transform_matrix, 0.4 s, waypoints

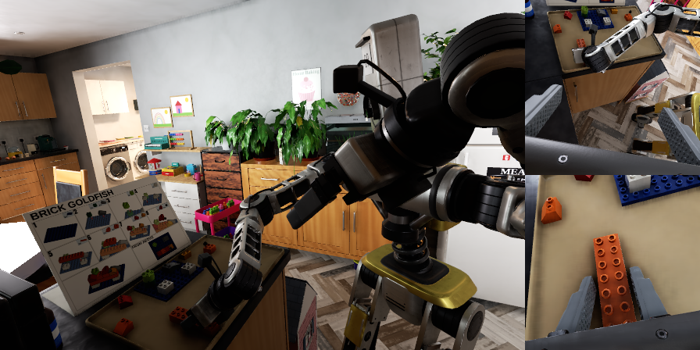R 581 -158 937, 38 -63 -68, -86 -52 0, 40. L 457 171 1283, 1 -74 -68, -100 -5 3, 110. Base. Camera 703 417 1413, -49 -84 -25, -85 52 -7
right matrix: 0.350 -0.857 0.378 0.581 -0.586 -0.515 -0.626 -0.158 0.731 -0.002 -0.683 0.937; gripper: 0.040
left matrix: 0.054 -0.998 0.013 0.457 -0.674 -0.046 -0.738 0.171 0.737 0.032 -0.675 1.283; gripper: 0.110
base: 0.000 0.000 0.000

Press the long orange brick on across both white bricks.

right matrix: 0.353 -0.855 0.379 0.580 -0.584 -0.518 -0.625 -0.160 0.731 -0.001 -0.682 0.943; gripper: 0.000
left matrix: 0.055 -0.998 0.012 0.456 -0.674 -0.046 -0.737 0.171 0.737 0.032 -0.675 1.282
base: 0.001 0.000 0.000
